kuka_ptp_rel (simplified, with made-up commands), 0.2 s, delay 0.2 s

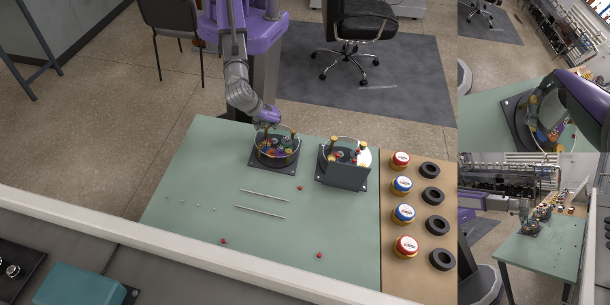R joints -36 82 108 35 -92 -106, 425 404 74, 0 -1 -100, -77 64 -1, 1, tips 16 31 104, 18 62 105, 7 32 70, -8 28 65, -17 31 57. Torso joints 706. Base. Camera 1114 718 852, -52 -37 -77, -54 84 -4

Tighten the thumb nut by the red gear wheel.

PTP_REL {A1 0.38, A2 -0.28, A3 -15.7, A4 0.63, A5 4.92, A6 5.93}
GRIP(0.3)
